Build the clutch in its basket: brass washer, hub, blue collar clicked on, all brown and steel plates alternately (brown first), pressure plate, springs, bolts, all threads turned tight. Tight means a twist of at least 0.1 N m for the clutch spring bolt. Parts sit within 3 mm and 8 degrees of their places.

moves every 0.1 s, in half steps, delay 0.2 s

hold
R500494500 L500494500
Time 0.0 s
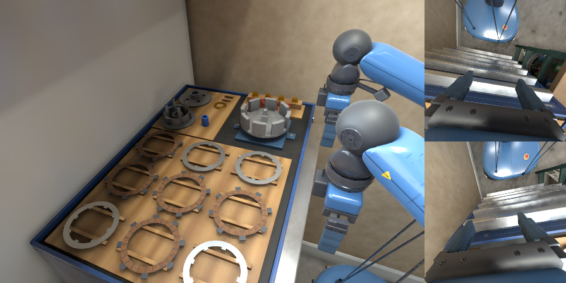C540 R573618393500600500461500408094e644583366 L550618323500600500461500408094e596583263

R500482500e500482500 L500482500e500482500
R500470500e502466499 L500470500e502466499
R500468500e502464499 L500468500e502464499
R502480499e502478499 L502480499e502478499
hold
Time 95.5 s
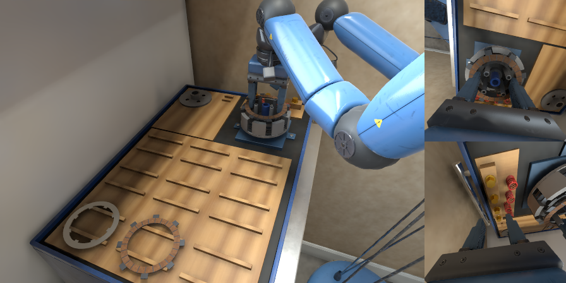C540 R544602437454587519461500408046e629577377 L531601402499600503408498539063e556567327

hold
hold
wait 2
L500504500
L500510500499500501500
L500512500
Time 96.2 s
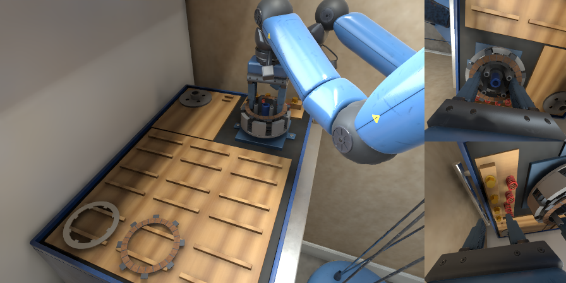C540 R544601437454587519461500408046e629577377 L531601401500600500408500539063e555566329

L499510501
hold
hold
L501500499500500500493
hold
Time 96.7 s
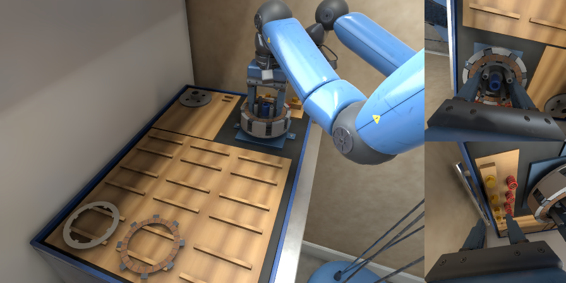C540 R544601437454587519461500408046e629577377 L531604402499600499408500539063e555566329

hold
L500498500500500500504
hold
hold
hold
hold
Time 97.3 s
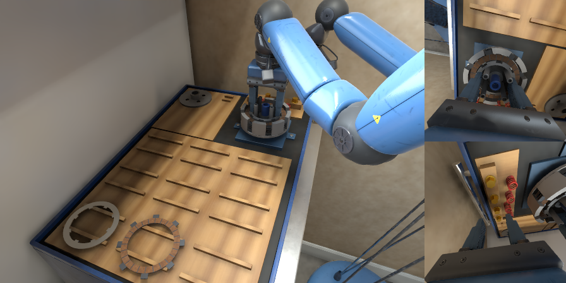C540 R544601437454587519461500408046e629577377 L531604402499600499408500539057e555566329

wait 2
L500492500
L500482500503500500500
L499464499516500504500
L497448497525500509500
L492440491525500509500
L483444486520500509500
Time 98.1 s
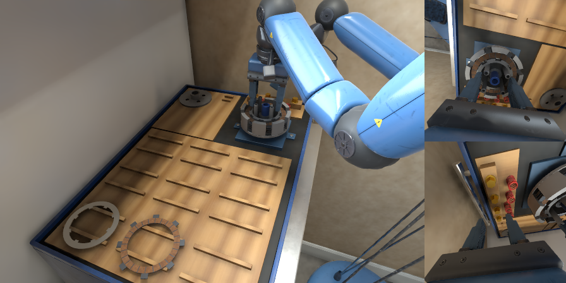C540 R544602437454587519461500408046e629577377 L530598402497600507408495539057e556567327

L465462473513500507500
L447482460508500506500
L431500450503500506500
L420510441499500507494
L416518437493498504500
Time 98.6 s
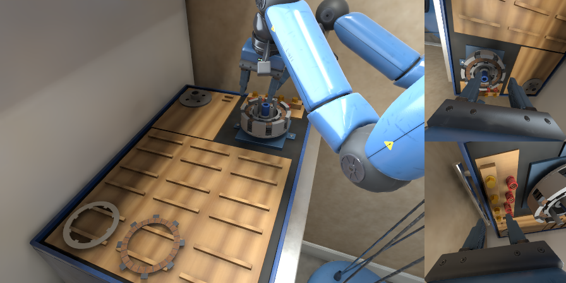C540 R544601437454587519461500408046e629577377 L521588394490597521409483537057e555571320

L414522435490498501500
L414524435489500500500
L416524437489500500500
L416524437490498498500
L414524435490498498500
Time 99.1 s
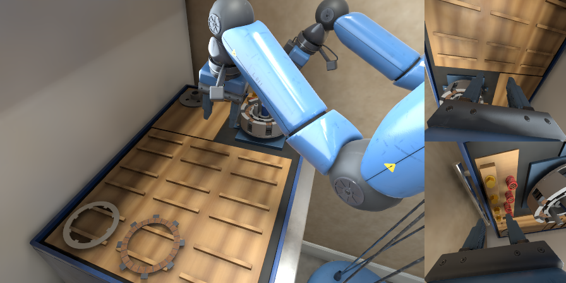C540 R544601437454587519461500408046e629577377 L498593377489598514409484538051e550572313

L414524435489500494500
L416524434489500491500
L416522437487500490500
L416522437489500489500
L416522437493500493500
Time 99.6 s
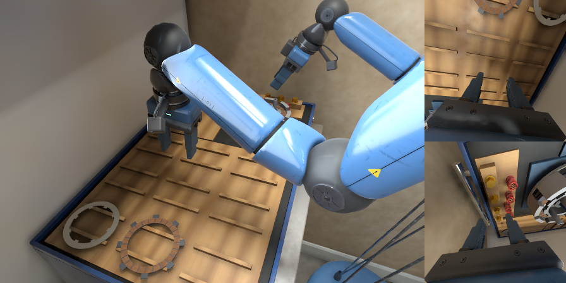C540 R544601437454587519461500408046e629577377 L475600359494600505408493539051e539569311

L416522437497500497500
L416522437499500499500
L416522437
L419522440
L424522443
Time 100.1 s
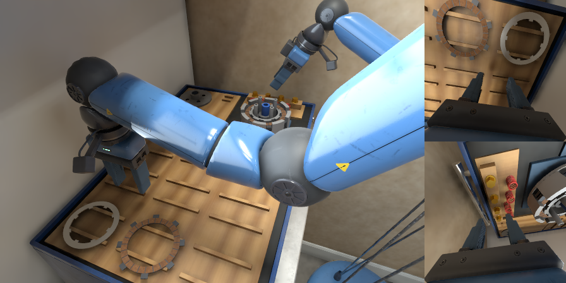C540 R544601437454587519461500408046e629577377 L451607342501600500408501539051e524562309

L438520454
L454516467
L473510481
L489506491
hold
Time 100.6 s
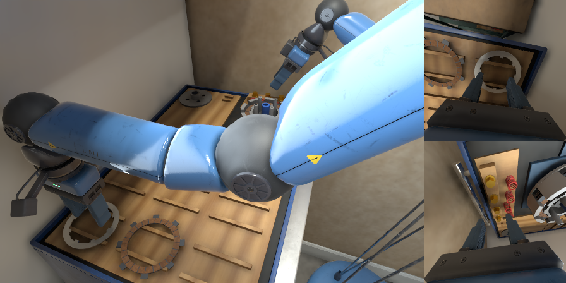C540 R544601437454587519461500408046e629577377 L434612329501600500408501539051e511554305

L500500500
hold
hold
hold
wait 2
L500508500
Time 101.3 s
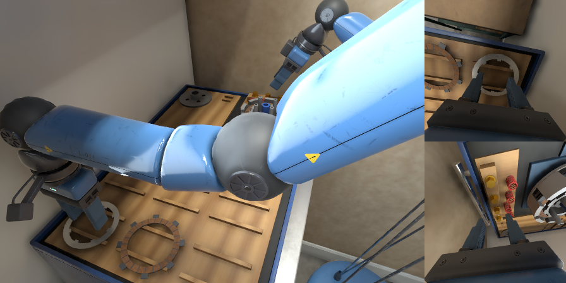C540 R544601437454587519461500408046e629577377 L433613328500600500408500539051e510553305

L499516501
L499520501
L500518500500500500512
L500512500
hold
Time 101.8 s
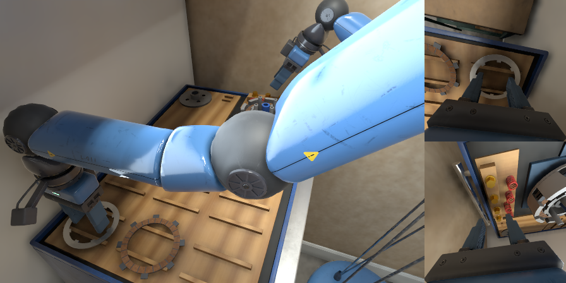C540 R544601437454587519461500408046e629577377 L433616328500600500408500539051e509553305

hold
hold
hold
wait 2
L503492500
L506486503
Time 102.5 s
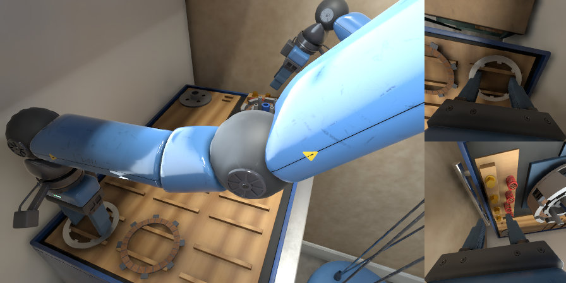C540 R544601437454587519461500408046e629577377 L433617328500600500408500539060e509553305

L515480510
L527476522
L546478536
L563480547
L577478556
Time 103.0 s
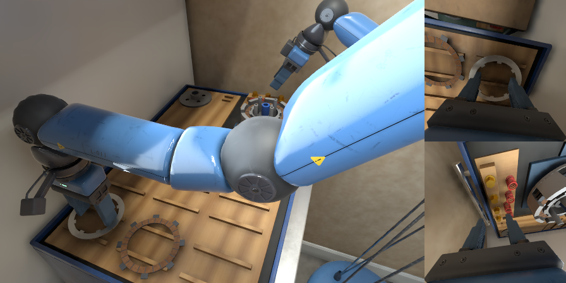C540 R544601437454587519461500408046e629577377 L437613332500600500408500539060e512555306

L584478560
L587478563
L584478563
L584478563
L586480565
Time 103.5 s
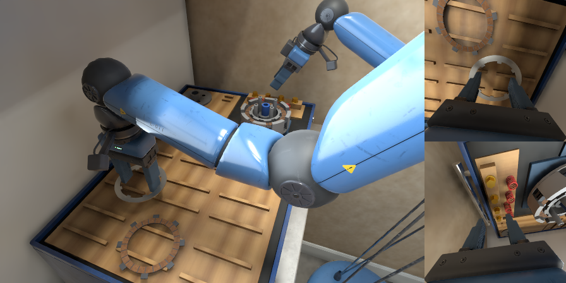C540 R544601437454587519461500408046e629577377 L459607348500600500408500539060e527564309

L586480565503500503500
L584478563507500507500
L586478562511500509500
L586478562513500507500
L584478563511500506500
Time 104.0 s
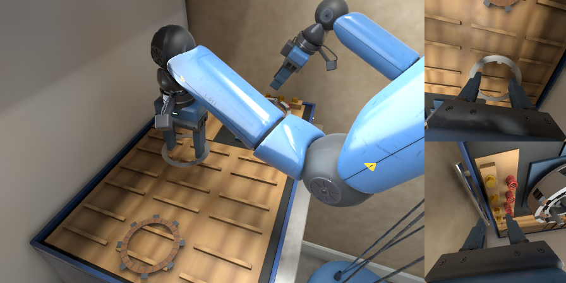C540 R544602437454587519461500408046e629577377 L482601365496600503408495539060e539569313

L586478565510500504500
L584476563510500502500
L583474565511502500500
L581474563511502500500
L580474559510500499500
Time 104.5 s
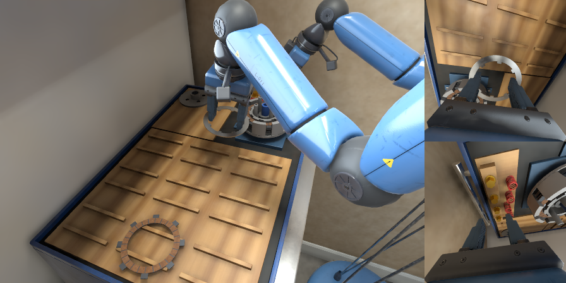C540 R544601437454587519461500408046e629577377 L506595383491599513408486538060e550571314

L569476550506500497500
L556482543
L545494534503502497500
L535506527501500496500
L527520519494500494500
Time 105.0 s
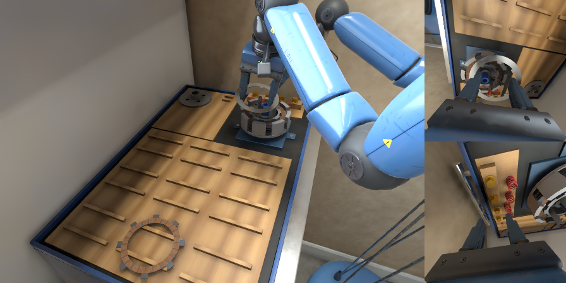C540 R544601437454587519461500408046e629577377 L525589397492598519409485538060e555570320

L521532513489500494500
L514540509486500494500
L506540506486500494500
L501530501486500494500
L500516500487500496500
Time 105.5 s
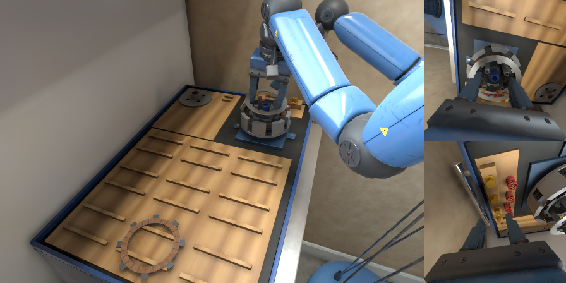C540 R544601437454587519461500408046e629577377 L531597401496599511408493539060e557569324

L500506500489500497500
L501504499492500497500
hold
hold
hold
